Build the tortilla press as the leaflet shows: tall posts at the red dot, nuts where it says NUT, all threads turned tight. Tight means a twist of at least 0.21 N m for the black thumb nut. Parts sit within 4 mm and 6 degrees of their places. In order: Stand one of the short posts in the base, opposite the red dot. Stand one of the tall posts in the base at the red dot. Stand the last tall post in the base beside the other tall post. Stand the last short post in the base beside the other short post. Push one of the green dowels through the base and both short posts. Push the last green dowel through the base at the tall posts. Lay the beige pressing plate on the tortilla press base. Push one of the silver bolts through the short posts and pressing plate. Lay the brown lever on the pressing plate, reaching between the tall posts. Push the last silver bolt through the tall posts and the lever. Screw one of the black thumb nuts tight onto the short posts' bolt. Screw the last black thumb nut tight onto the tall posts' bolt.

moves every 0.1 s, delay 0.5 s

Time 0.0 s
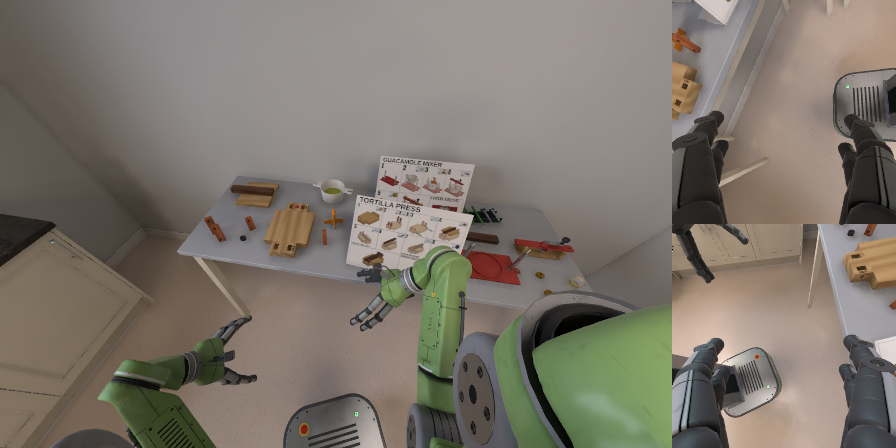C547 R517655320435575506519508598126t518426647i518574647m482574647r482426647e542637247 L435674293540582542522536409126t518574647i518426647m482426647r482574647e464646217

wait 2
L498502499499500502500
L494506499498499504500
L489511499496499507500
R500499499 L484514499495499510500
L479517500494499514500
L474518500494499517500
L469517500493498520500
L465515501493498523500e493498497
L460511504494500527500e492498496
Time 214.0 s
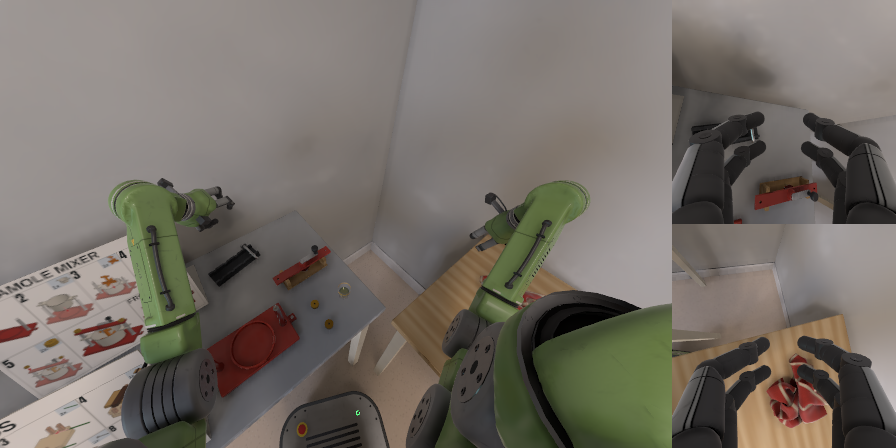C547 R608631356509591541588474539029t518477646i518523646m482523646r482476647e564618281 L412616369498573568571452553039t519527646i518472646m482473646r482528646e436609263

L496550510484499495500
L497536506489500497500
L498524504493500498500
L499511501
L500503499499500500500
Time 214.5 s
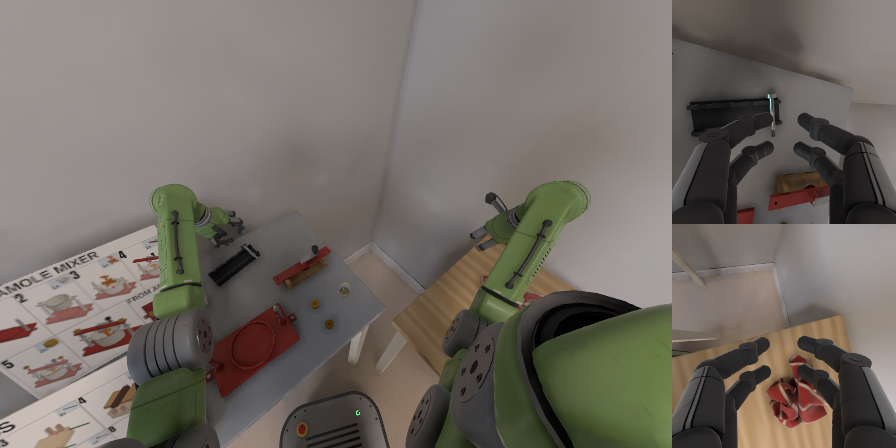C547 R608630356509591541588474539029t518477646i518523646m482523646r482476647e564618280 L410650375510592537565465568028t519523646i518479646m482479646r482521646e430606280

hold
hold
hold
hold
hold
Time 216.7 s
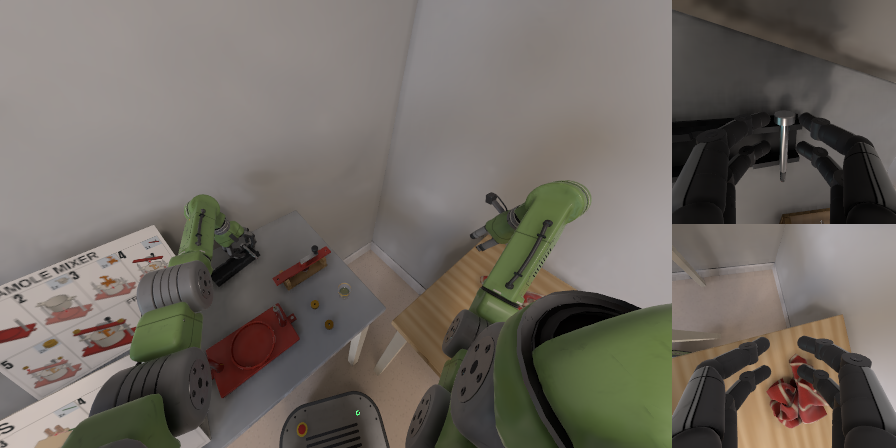C547 R608631356509591541588474539029t518477646i518523646m482523646r482476647e564618280 L409679382516597518563476574031t519524647i518477647m482477646r482523647e424602299

L500499498t500489500i500511500m500511500r500489500
Lt500488500i500511500m500511500r500489500
Lt500497498i500505498m500505498r500495498
Lt500494496i500511495m500507496r500493496
Lt500490494i500517491m500511494r500489493
L499494498i500516493m500510496r500490495
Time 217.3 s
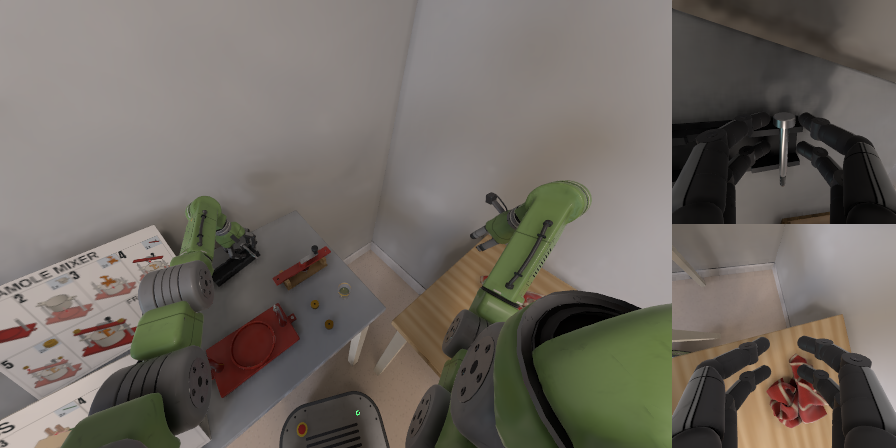C547 R608630356509591541588474539029t518477646i518523646m482523646r482476647e564618280 L410680383516597518563476574029t519523647i518477647m482477646r482522647e424602300

Re500499501 L498486496i500515494m500507497e500502496
L497480495r500492497
L496479494
L497484496
L499492497
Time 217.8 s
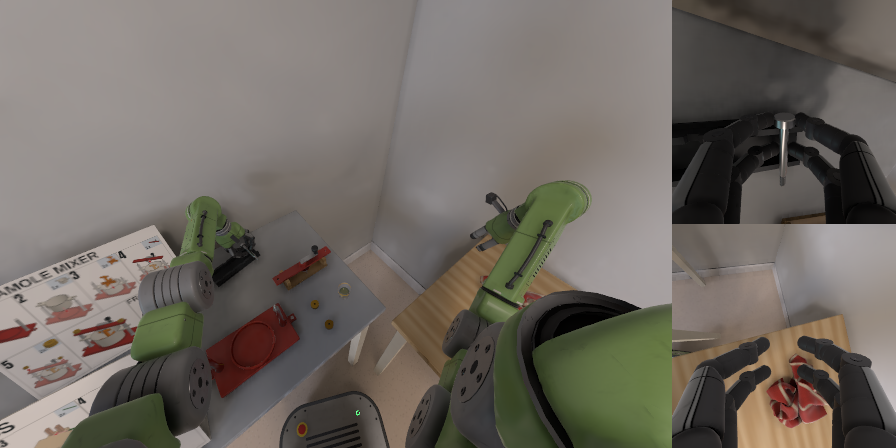C547 R608630356509591541588474539029t518477646i518523646m482523646r482476647e564618280 L410680383516597518563476574019t519517646i518483646m482489644r482511644e424602299

L500498498500500500500
hold
hold
R492497504500497501500 L500496498501506501500
R482495511501494503500 L501493497502512503500
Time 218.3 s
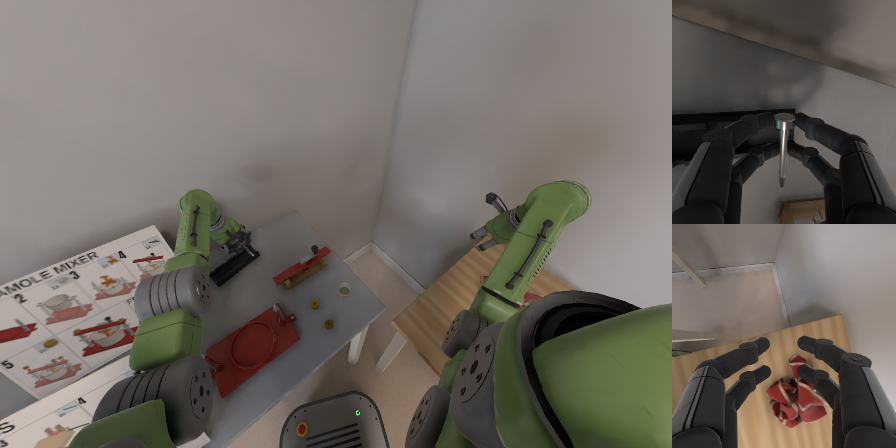C547 R608630356509591541588474539029t518477646i518523646m482523646r482476647e564618280 L408672381516597519563476574018t519517646i518483646m482489644r482511644e424602297

R470493519501490505500 L502489497504520505500
R460491525502487506500 L503486496505527507500
R451489528502484507500 L503484495506533508500
R445486529502483508500e495489519 L503482495506537509500e502501497
R441485526502482509500e494489519 L503481495506538509500
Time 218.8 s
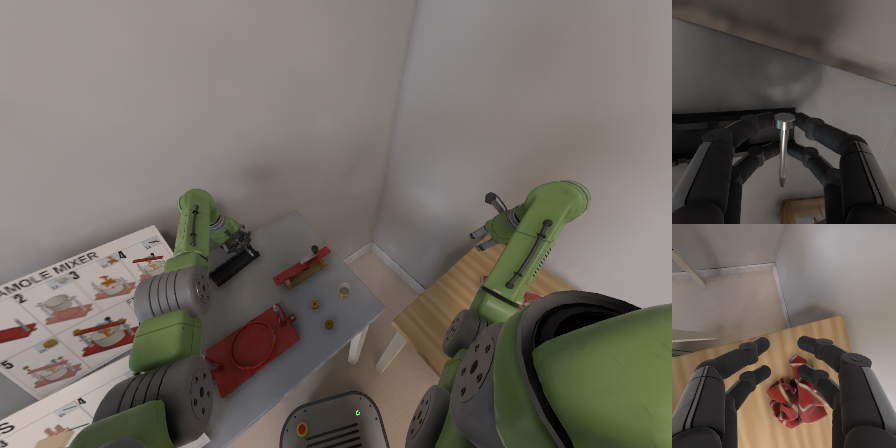C547 R607630357508591541588474540029t518477646i518523646m482523646r482476647e564617280 L408671381516597518565476572018t519517646i518483646m482489644r482511644e424602297

R439484522501482509500e492486517 L504481495506538510500e504506496
R438483517501481509500e491485516 L504482494505537510500e504508496
R437482513501481509500e490486516 L504483494505537510500e503506498
R436481510501481509500e489487517 L504481495505538510500e503503500
R436480506500482509500 L503481495504538510500
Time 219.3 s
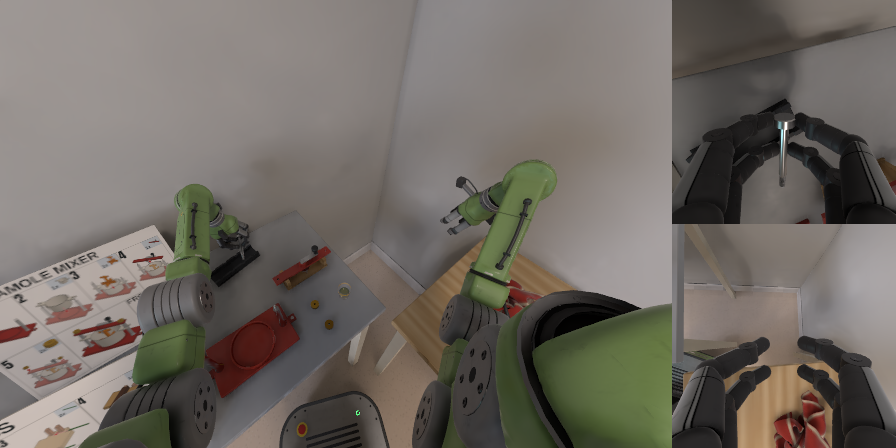C547 R584626370488590542578482560029t518477646i518523646m482523646r482476647e562612287 L410664380513597520594482528018t519517646i518483646m482489644r482511644e426604293

R436479501500482509500 L503481495504538510500
R438479497500482509500 L503482495504538511500
R443480494500483508500 L504482495503538511500
R451482493500485507500 L504481495503538511500
R464486494500489506500 L504481495503537511500
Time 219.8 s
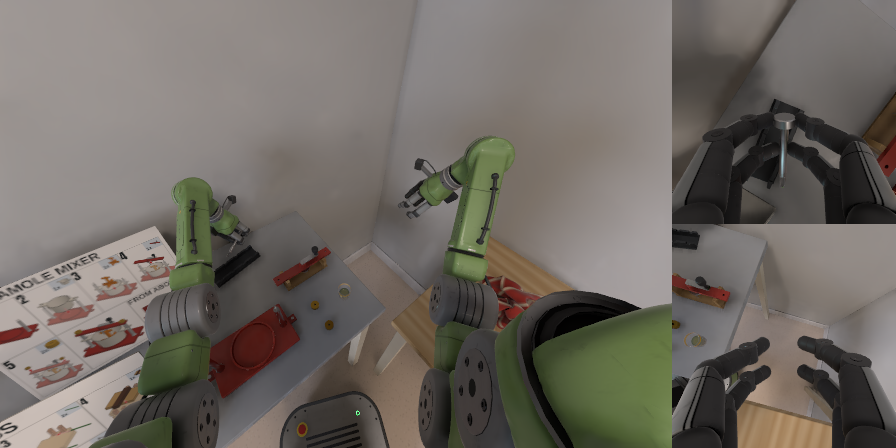C547 R551618380461585535556492583029t518477646i518523646m482523646r482476647e556606295 L412656377509597523592501460018t519517646i518483646m482489644r482511644e429608290

R476491495499493504500 L504481494503537512500
R489495496 L504481495502537512500
R497497498500499501500 L504481495502538512500
L504481495502538512500
Re500499502 L504481495501538512500m500507497r500493497e502501504
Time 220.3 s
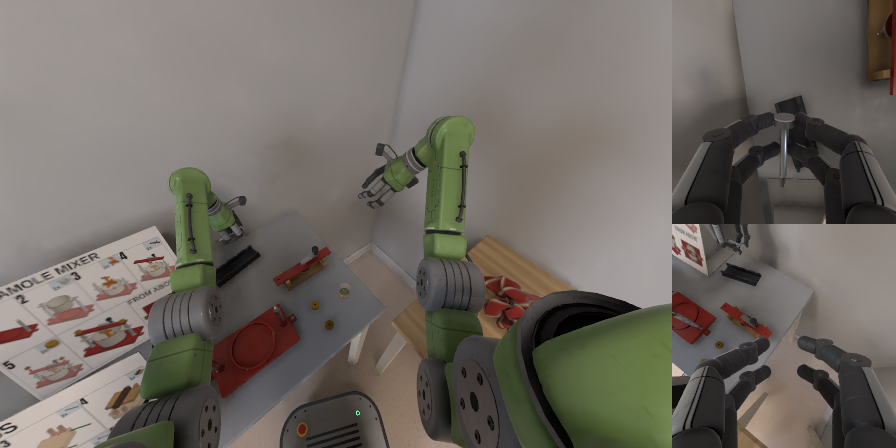C547 R520608379442579519529498596029t518477646i518523646m482523646r482476647e549597300 L413646376506597524543519412018t519517646i518483646m482489644r482511644e430608289

L504482495501538512500
L504482495501537512500
L504480495501537512500
L504481495500537513500
L503481495500537513500
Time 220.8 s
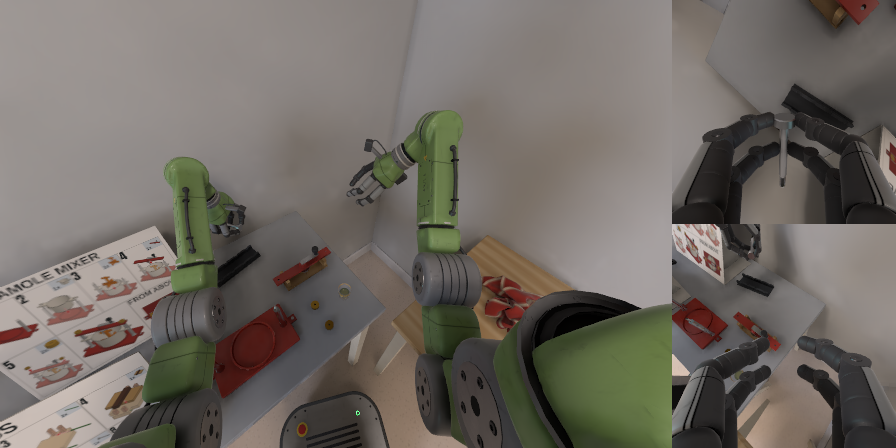C547 R513605378438577514522500597029t518477646i518523646m482523646r482476647e547595301 L415637373502597526472526407018t519517646i518483646m482489644r482511644e432608289

Re500505504 L504481495500537513500e503489499
L504482495499537513500
L504482494499537513500
R500500498 L503482494499537514500
L503481495499537514500
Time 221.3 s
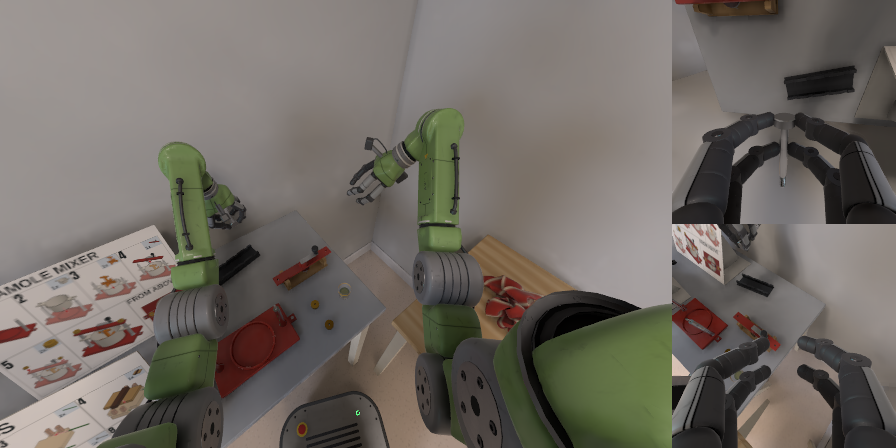C547 R513604378438577514522500597029t518477646i518523646m482523646r482476647e547594301 L417627371498596528416513448018t519517646i518483646m482489644r482511644e434607290

L504481495498537514500
L504481495498537513500
L504481495498537513500
L504482495498536514500
L504483495498533513500
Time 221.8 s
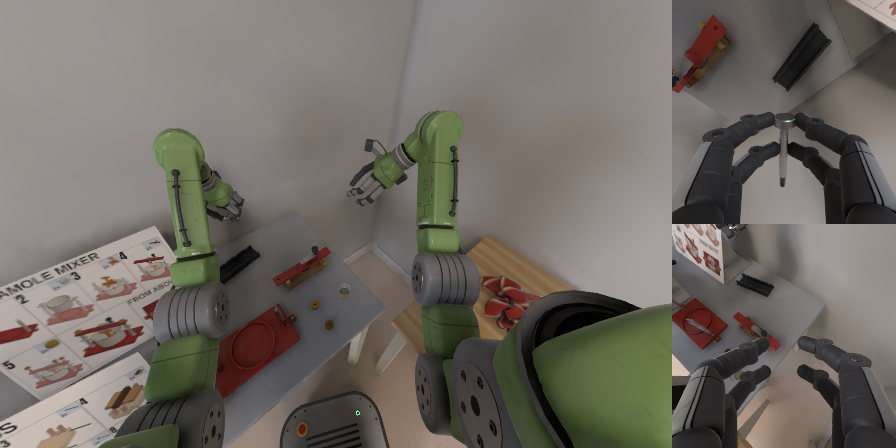C547 R513605378438577514522500597029t518477646i518523646m482523646r482476647e547596302 L419618369494595529401490513018t519517646i518483646m482489644r482511644e435604290

L503485495498528511500
L502489496498521508500
L501493497499514506500
L500496498500507503500
L500498498
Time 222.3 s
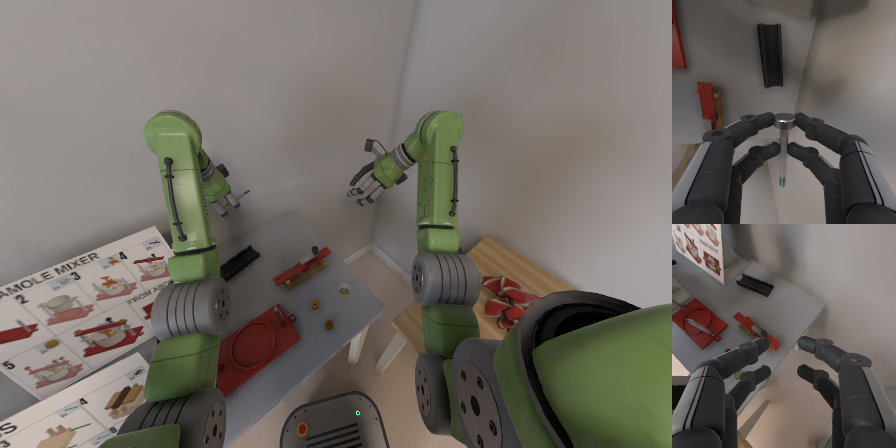C547 R513605378438577514522500597029t518477646i518523646m482523646r482476647e547596302 L421609368491594531437470571018t519517646i518483646m482489644r482511644e437599290

L500499498500500500500
hold
hold
L500499498500500500500
Lr500494498
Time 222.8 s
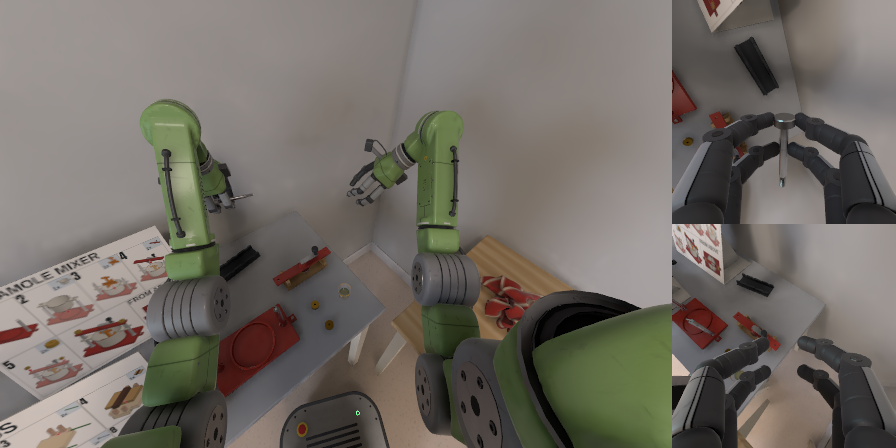C547 R513605378438577514522500597029t518477646i518523646m482523646r482476647e547596302 L422604367488594533469465589018t519517646i518483646m482489644r482511644e438596289

R500499498
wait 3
B498504501
B494511504
R499499497 B488520507
B483528510
B479536512
B476543514
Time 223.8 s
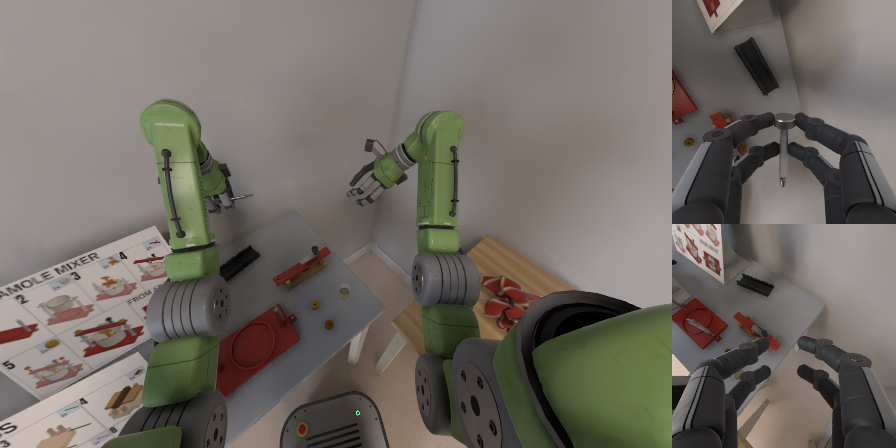C547 R513605377438577514522500597029t518477646i518523646m482523646r482476647e547596302 L422604367488594532469466589018t519517646i518483646m482489644r482511644e438595288

B472548516
B469552518
B467556520
B465560521
B464561521
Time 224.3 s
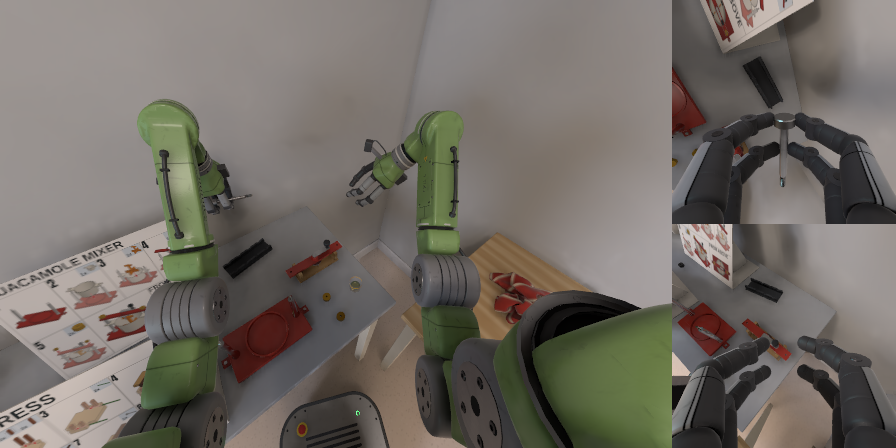C547 R512605376437577514522500597029t518477646i518523646m482523646r482476647e546596300 L421604366488594532469466589018t519517646i518483646m482489644r482511644e437595287

B464561521
B464561521
B465559521
B467556520
B470552518
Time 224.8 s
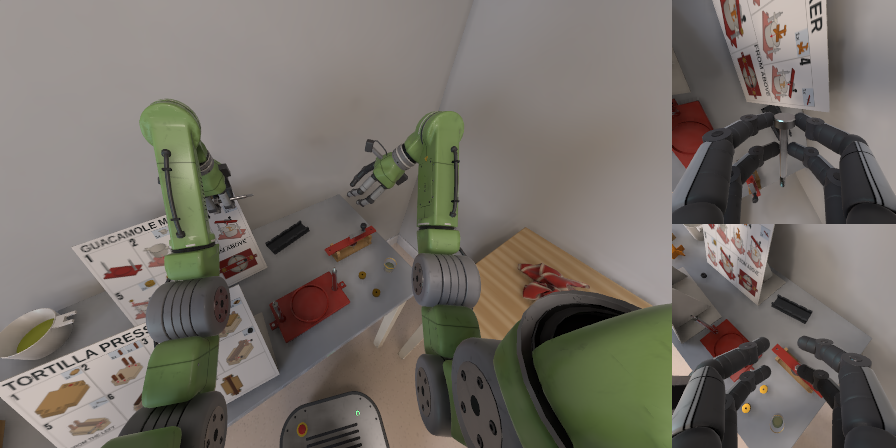C547 R513606377437577514522500597029t518477646i518523646m482523646r482476647e547596301 L422604366488594532469466589018t519517646i518483646m482489644r482511644e438595288

B473547516
B476541514
B480534512
B484527509
B489518506
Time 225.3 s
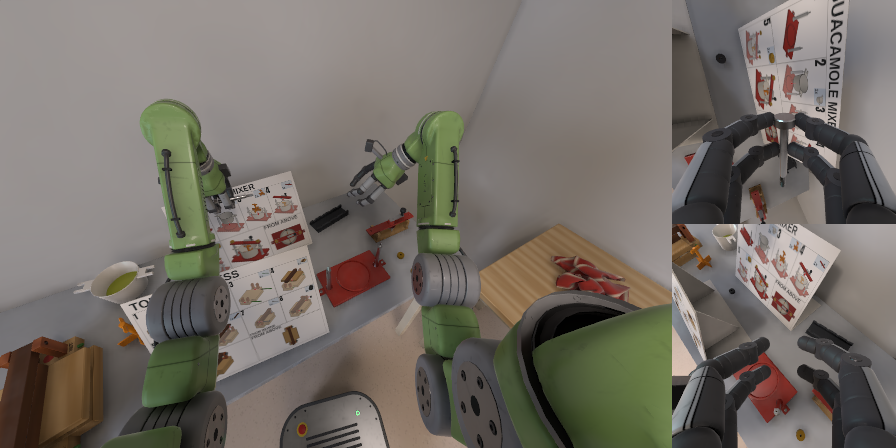C547 R514605377438577514522500597029t518477646i518523646m482523646r482476647e548596302 L422604367489594532469466589018t519517646i518483646m482489644r482511644e439596289

B494510504
B498505502
B498507502
L501499500 B496515504
B492525508
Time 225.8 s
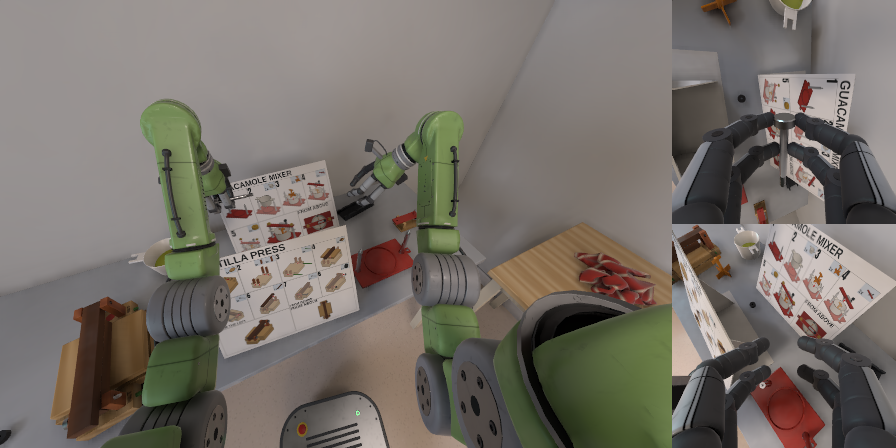C547 R514605378438577515522500597029t518477646i518523646m482523646r482476647e549596303 L422604367489594533469466589018t519517646i518483646m482489644r482511644e439596290

B489534511
B486541513
B485548515
B483554517
B481558519
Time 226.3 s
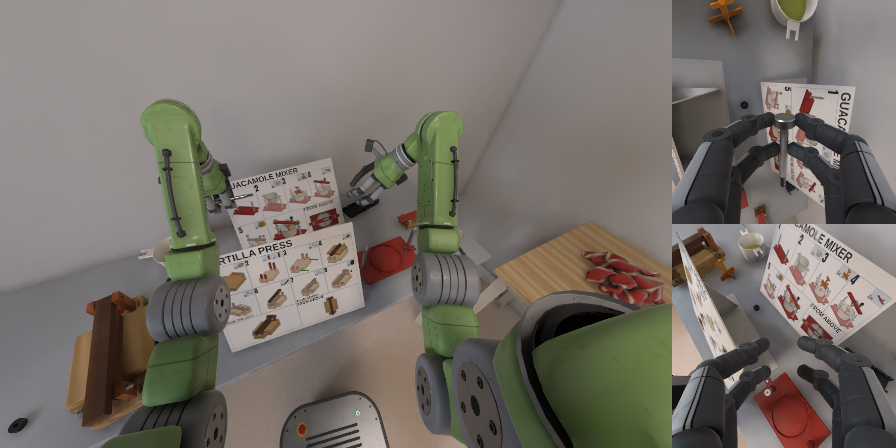C547 R513606377437577514522501597029t518477646i518523646m482523646r482476647e545596300 L421604366488594532469466589018t519517646i518483646m482489644r482511644e436595287

B479561520
B479564521
B478566521
R498498497 B478567522
B478565521
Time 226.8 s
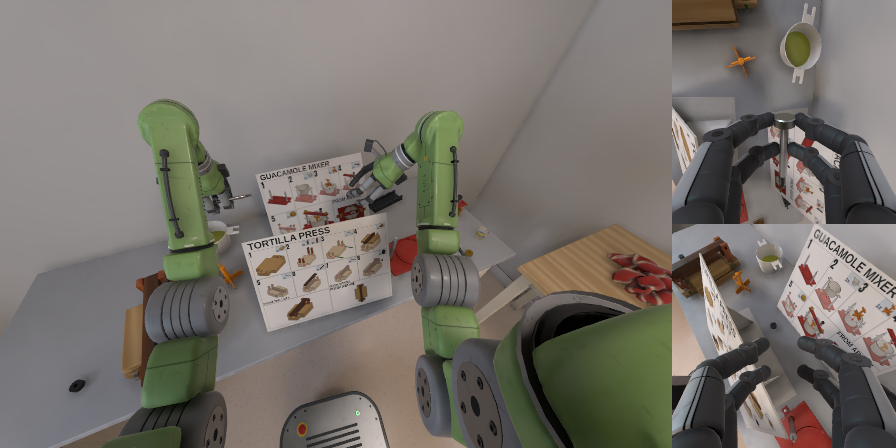C547 R513605377438577514522500597029t518477646i518523646m482523646r482476647e547596302 L421604366488594532469466589018t519517646i518483646m482489644r482511644e438595289

B480563520
B481560519
B482555518
B484549516
B486543514
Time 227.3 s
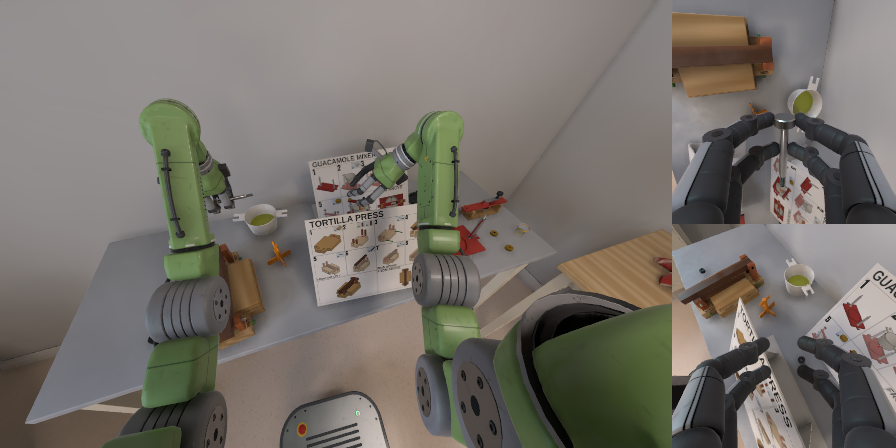C547 R513605377438577514522500597029t518477646i518523646m482523646r482476647e547596301 L422604366488594532469466589018t519517646i518483646m482489644r482511644e438595288

B489536512
B491528509
B494519506
B496510503
hold
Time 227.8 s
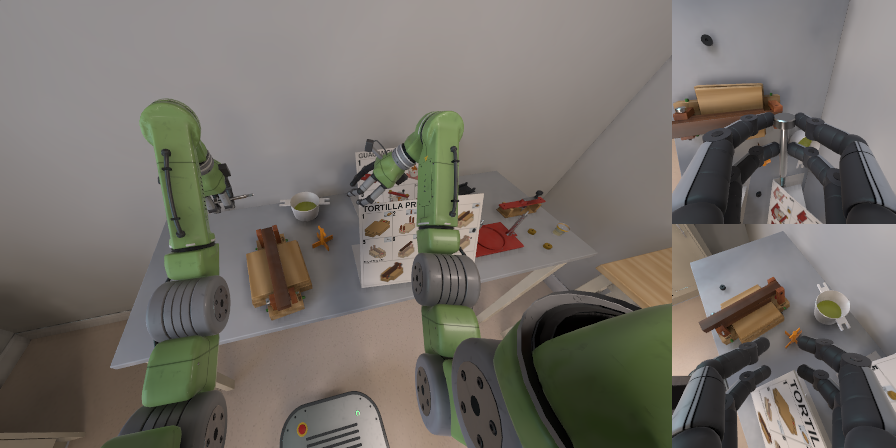C547 R514605378438577514522500597029t518477646i518523646m482523646r482476647e548596302 L422604367489594532469466589018t519517646i518483646m482489644r482511644e439595289

hold
hold
hold
hold
hold
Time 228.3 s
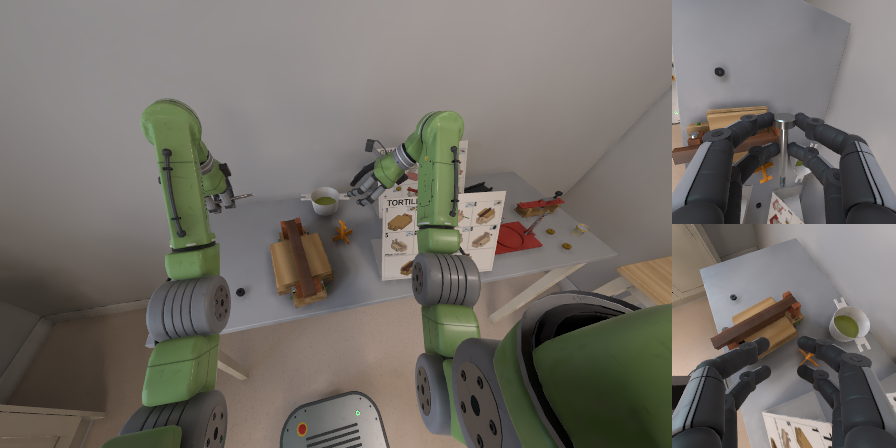C547 R514605378438577514522500597029t518477646i518523646m482523646r482476647e549596303 L422604367489594533469466589018t519517646i518483646m482489644r482511644e440595289

R492506499500499500500 L498509501
R487516502500497500500e496505503 L499521506e499515504
R478529504500495500500e496502502 L499536512e499522502
R470537506500494500500e494500499 L498547516e500525501
R462545507501493499500e492499499 L497557519500501500500e499530501
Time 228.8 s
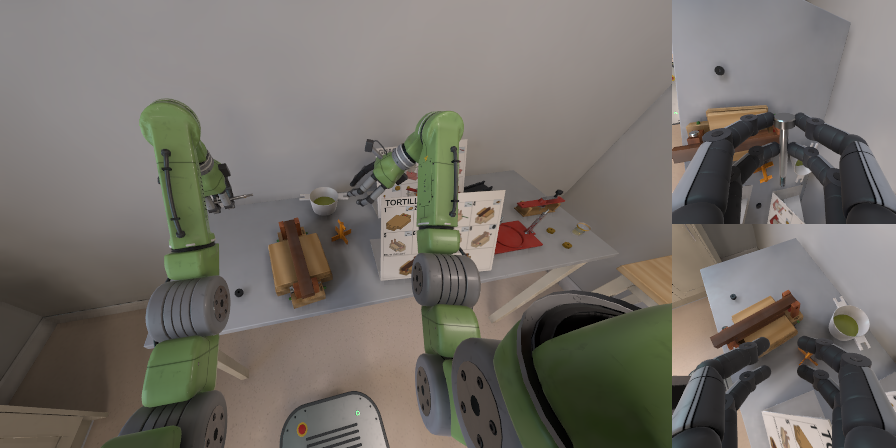C547 R513606377437577514522500597029t518477646i518523646m482523646r482476647e547596301 L422604367488594532469466589018t519517646i518483646m482489644r482511644e438595288

R458549507501492499500 L496562520
R457551507501491500500 L496564521501501500500
R458551507501491501500 L497563521
R458552507501492501500 L500558519
R459550507501492500500 L503549515
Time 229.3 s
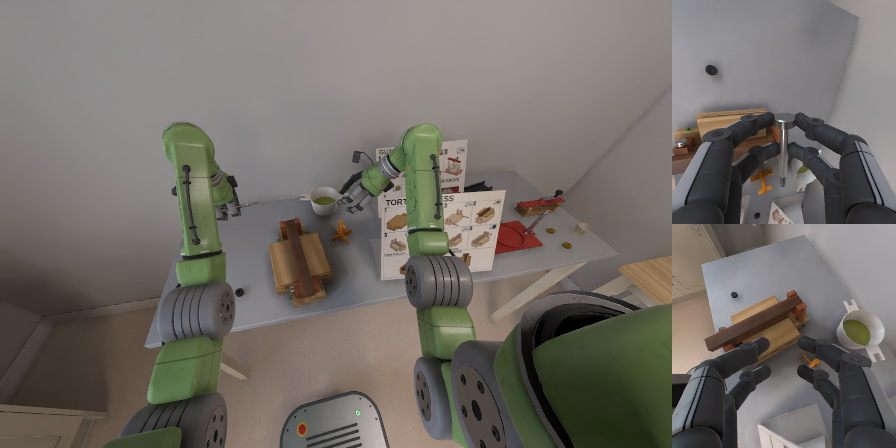C547 R504616379437577510516501599029t518477646i518523646m482523646r482476647e544598302 L421618371489594532469466589018t519517646i518483646m482489644r482511644e438604289

R465547506501493500500 L506536510
R474542504501495501500 L507523505
R485535500 L505510501
R493528498
R498519498
